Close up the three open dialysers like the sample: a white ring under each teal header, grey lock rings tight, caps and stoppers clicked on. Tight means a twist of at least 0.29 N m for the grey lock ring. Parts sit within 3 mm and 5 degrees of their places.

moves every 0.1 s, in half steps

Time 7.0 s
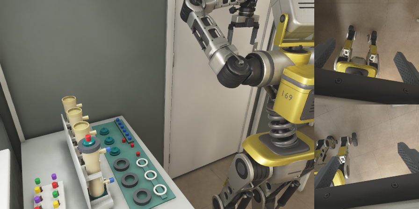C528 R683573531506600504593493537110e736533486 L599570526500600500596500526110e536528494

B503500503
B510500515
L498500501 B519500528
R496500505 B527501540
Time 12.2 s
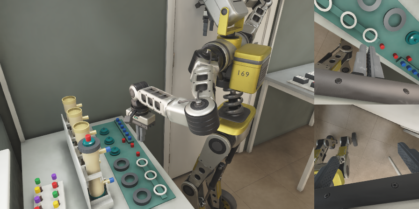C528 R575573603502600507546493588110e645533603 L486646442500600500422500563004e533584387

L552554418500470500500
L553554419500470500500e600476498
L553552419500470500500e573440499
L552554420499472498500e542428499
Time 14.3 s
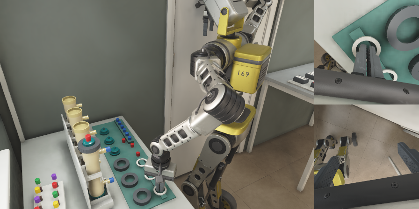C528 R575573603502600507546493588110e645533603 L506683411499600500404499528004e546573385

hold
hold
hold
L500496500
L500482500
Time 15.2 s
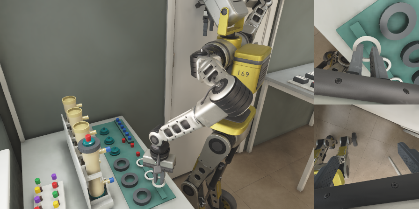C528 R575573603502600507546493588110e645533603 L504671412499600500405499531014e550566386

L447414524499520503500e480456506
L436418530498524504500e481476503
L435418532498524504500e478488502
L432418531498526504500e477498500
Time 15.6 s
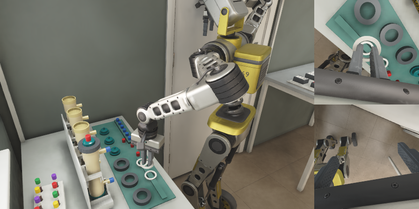C528 R575573603502600507546493588110e645533603 L492653417497600498411498546014e545559386

L432418531498526504500e474506500
L432418531497526502500e464508499
L432418531497524502500e455510500
L431420529496524505500e450512503
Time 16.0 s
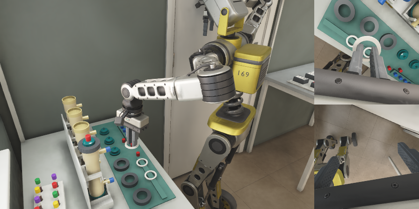C528 R575573603502600507546493588110e645533603 L478635424495600497421498562014e538560386

L430422528496524505500e443512507
L423428525495526503500e433518509
L414436521495526503500
L404448513495526503500
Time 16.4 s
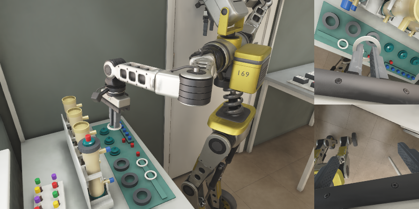C528 R575573603502600507546493588110e645533603 L461619429491599495434498575014e524563389

L402462505495526503500
L402476498495524503500
L409488494497520502500
L428498491497514502500
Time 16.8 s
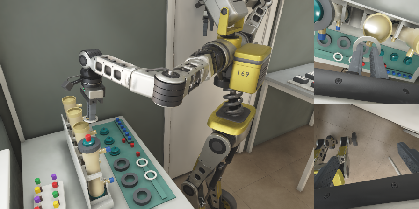C528 R575573603502600507546493588110e645533603 L441614429489599494449499586014e508567395

L452502492497510502500
L476502496
hold
hold
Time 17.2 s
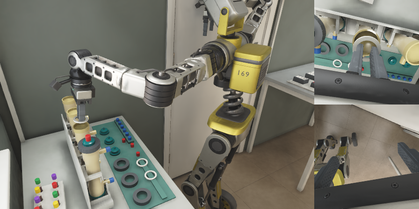C528 R575573603502600507546493588110e645533603 L434614428488599493453500588014e504569397

hold
L497514495501500502500
L494528494
L495528496
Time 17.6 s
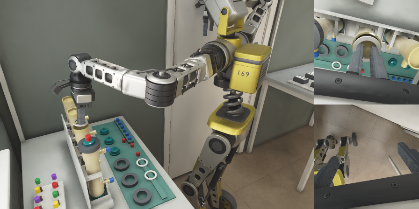C528 R575573603502600507546493588110e645533603 L434618427487599494453500588014e504569397

L497520499
L503512501
L507506503
L504502502
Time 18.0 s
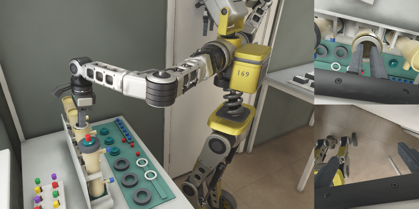C528 R575573603502600507546493588110e645533603 L434620428487599494452499588014e505568397

L501504502
L498508501502500496500
L498510501505500492500
L497510499508500486500
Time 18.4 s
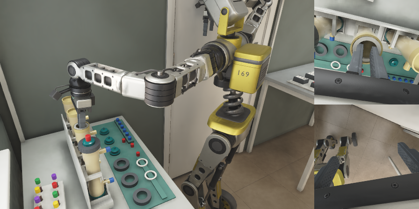C528 R575573603502600507546493588110e645533603 L434621428491600496452499588014e504569397

L499508498511500479500
L498506501508500486500
L500502500
hold
L500500500500500500500
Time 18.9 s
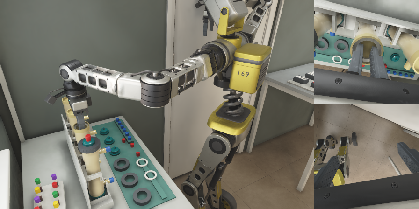C528 R575573603502600507546493588110e645533603 L434622428500600500452500588014e501570399

hold
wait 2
L500500500500500500493
hold
L500500500500500500504
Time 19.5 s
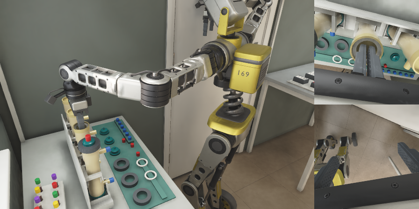C528 R575573603502600507546493588110e645533603 L434622428500600500452499588004e501570399

hold
L499490498
L499474498
L507456500
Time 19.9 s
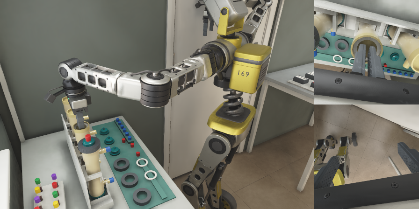C528 R575573603502600507546493588110e645533603 L434620428499600500452499588006e501570400

L519446504
L540452508
L565474513
L586498517e559486466
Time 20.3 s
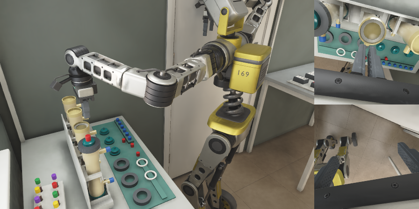C528 R575573603502600507546493588110e645533603 L440611429499600500452499588006e506568396

L599516518e569488464
L601534517e574484468
L597550512e575482472
L591566506
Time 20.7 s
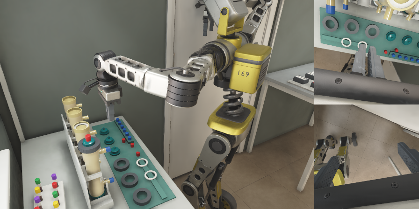C528 R575573603502600507546493588110e645533603 L463617433499600500452500588006e521565389

L580576504
L570586499
L561590495
L557594493
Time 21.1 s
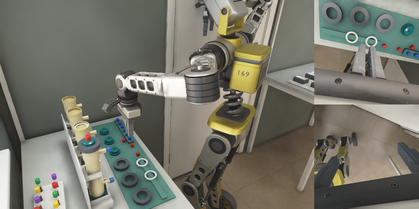C528 R575573603502600507546493588110e645533603 L477632433499600500452500588006e531561387

L557596493e512498500
L555596494
L552594493
L548594494
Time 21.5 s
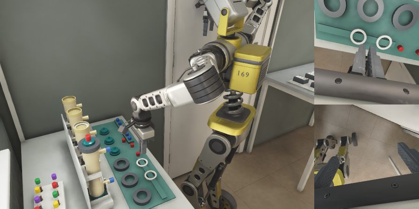C528 R575573603502600507546493589110e645533603 L490656431499600500452499588006e531560387

L539592494e461520506
L527580495e461526506
L515558498
L506534499
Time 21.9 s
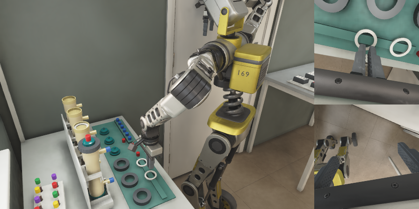C528 R575573603502600507546493588110e645533603 L496673430499600500453499588006e523565389

L502514499
hold
hold
hold
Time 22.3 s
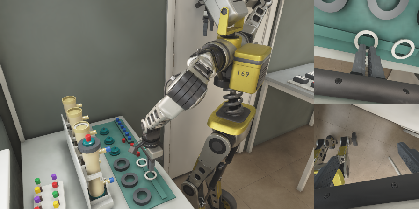C528 R575573603502600507546493588110e645533603 L497674430499600500452499588006e522565389

L500510500
L499522498
L499530498499500498500
L500534500
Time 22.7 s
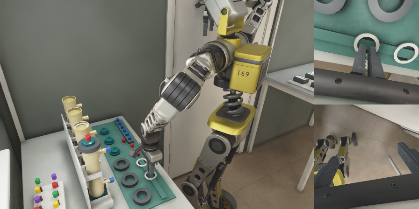C528 R575573603502600507546493588110e645533603 L496679430500600500452500588006e518567390

L500530500
L500522500
Le485498507
L500502500500500500511
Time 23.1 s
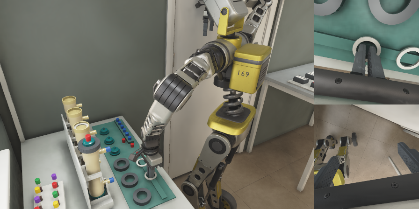C528 R575573603502600507546493588110e645533603 L496683430500600500452500588006e513569392

L500500500
hold
hold
L500496500
L500482500
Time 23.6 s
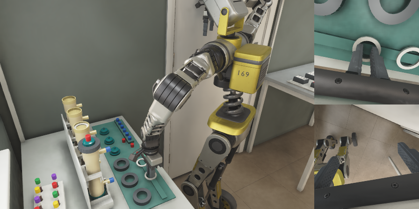C528 R575573603502600507546493588110e645533603 L496683430500600500452500588015e513568392

L498460501
L490434506
L477414512499500503500
L457410522e539482490
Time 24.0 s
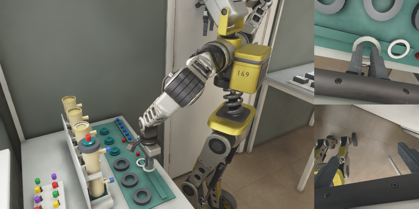C528 R575573603502600507546493588110e645533603 L494670431499600500452500588015e522563389

L439416531498500504500e516500495
L429418537e492512503
L427420539498500504500e478516507
L429420537498500504500
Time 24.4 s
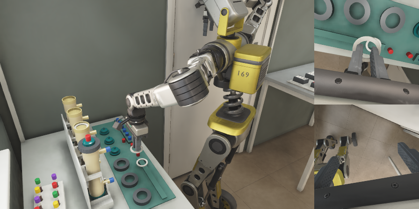C528 R575573603502600507546493588110e645533603 L480652438497600498452500588015e522564389

L429420537498500504500
L427420539498500504500
L427420539498500504500
L427420539498500504500
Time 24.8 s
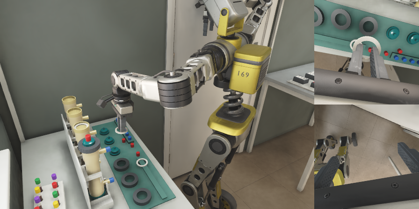C528 R575573603502600507546493588110e645533603 L465635446494600497453500588015e513568393

L426422537498500504500
L419428532499500506500
L413436526499500506500
L404448520498500504500
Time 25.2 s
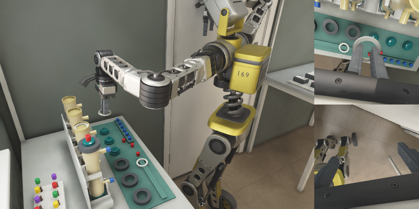C528 R575573603502600507546493588110e645533603 L448619453491600496453500588015e499571401

L398462514498500504500e435508555
L395476507496500505500e444502554
L400490499496500505500e452502551
L421500495498500504500e466502540
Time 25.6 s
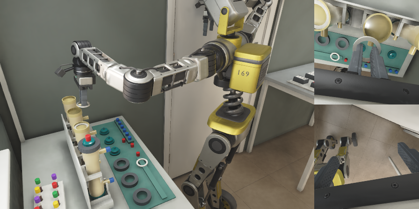C528 R575573603502600507546493588110e645533603 L427613455489599494452501588015e487573413

L446504494
L473502495
L493502497499500503500
hold
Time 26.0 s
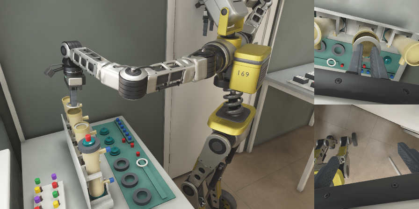C528 R575573603502600507546493588110e645533603 L419613454489599493453500588015e484573417

hold
hold
L497516499
L494530499
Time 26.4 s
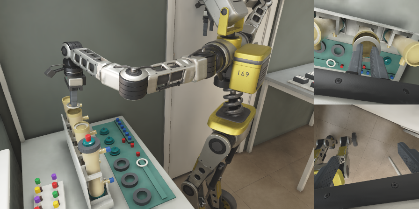C528 R575573603502600507546493588110e645533603 L420614454488599493452500588015e484573416

L496530498
L499522498
L503512501
L507504503
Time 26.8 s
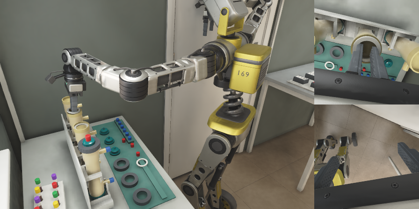C528 R575573603502600507546493588110e645533603 L419620454488599493452500588015e484574416

L505504504
L501506502
L500508500502500496500
L499508498505500492500
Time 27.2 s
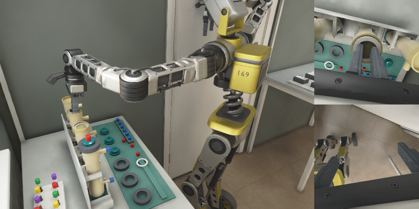C528 R575573603502600507546493588110e645533603 L420620454488599493452500588015e484574416

L497510499509500485500
L497510499512500481500
L498506501508500486500
hold
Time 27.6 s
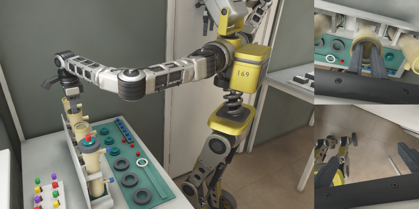C528 R575573603502600507546493588110e645533603 L419622454500600500452500588015e482575419

hold
L500502500
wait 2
L500502500500500500493
hold
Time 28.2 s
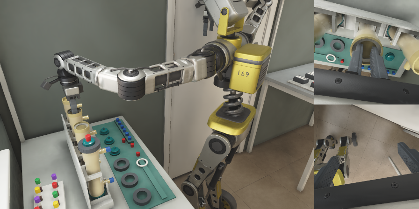C528 R575573603502600507546493588110e645533603 L419622454500600500452500588006e482575419

hold
hold
L500490500
L499472498
L507454500
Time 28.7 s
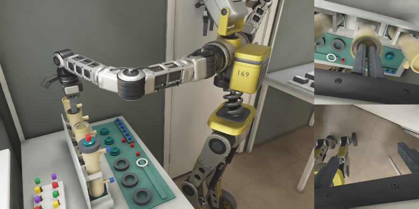C528 R575573603502600507546493588110e645533603 L419621454500600500452500588006e482574419

L521444503
L544454506
L570476510
L592500511
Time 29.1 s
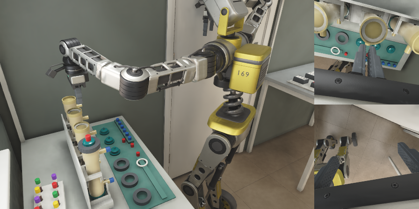C528 R575573603502600507546493588110e645533603 L426611455500600500452500588006e485572414

L604518508
L606534504
L603550502
L593564498
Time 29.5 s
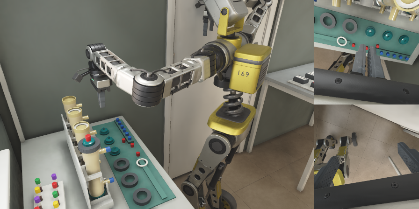C528 R575573603502600507546493588110e645533603 L450617456499600500452500588006e497571402

L585576492
L575586488
L567592486
L563594484
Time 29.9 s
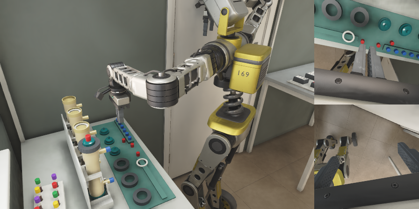C528 R575573603502600507546493588110e645533603 L466635454500600500452500588006e507569396

L559594482e524496485
L558594483
L557594485
L554596485
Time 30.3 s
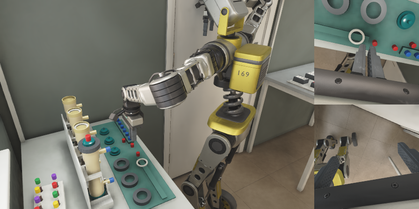C528 R575573603502600507546493588110e645533603 L477653451500600500452500588006e510568394

L545594486
L531580490
L516560495
L506536499
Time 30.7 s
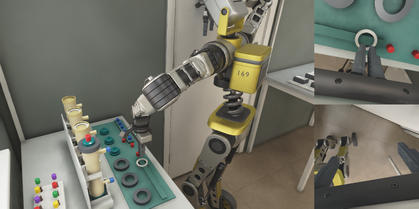C528 R575573603502600507546493588110e645533603 L486672449500600500452500588006e505571397

hold
L500502500
hold
hold
L500510500
